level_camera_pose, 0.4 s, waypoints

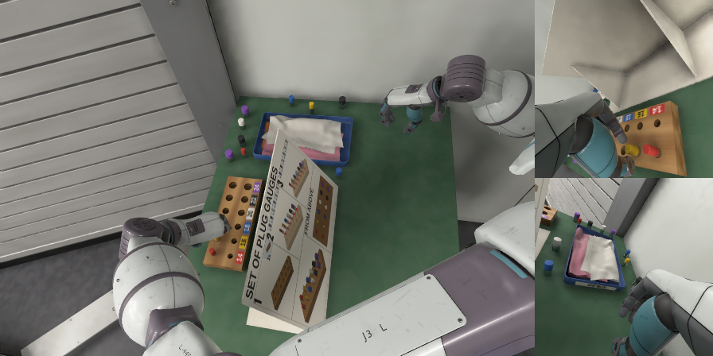R 267 857 689, 1 100 1, -74 0 67, 36, tips 21 29 154, 30 86 154, 6 86 155. L -270 883 391, -8 94 34, -92 6 -39, 12, tips 21 -35 153, 23 -81 155, 9 -54 92. Base. Camera 945, -12 84 53, 99 14 0
R567714422501600501426500567036t500500500i500500500m500500500 L433721348492594534408506461012t500500500i500500500m500500500 B500500500

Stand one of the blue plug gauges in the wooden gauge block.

Rt500500499 L432715348492593535408507461012m500500501
